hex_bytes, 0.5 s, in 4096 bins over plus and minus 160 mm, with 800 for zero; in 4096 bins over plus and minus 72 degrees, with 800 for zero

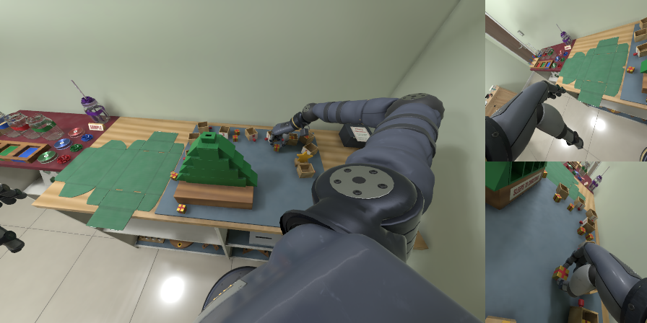R 171 563 579, 0 100 0, -97 0 26, 11, tips 15 28 124, 16 65 125, 6 44 67, -10 40 59, -21 41 53. L -407 286 108, 0 100 0, 67 0 -74, 96, tips 15 12 123, 21 -106 124, 4 -106 125, -13 -107 122, -28 -104 102. Base. Head -42 50. Camera 618, 0 77 64, 100 0 0

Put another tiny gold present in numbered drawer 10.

69BAAF5B18027FEA0DFFF80080080080080080080180E7E280180D7F080380A7F0800800800800800800000800800800800800800800800800800800800800800800800800800800800
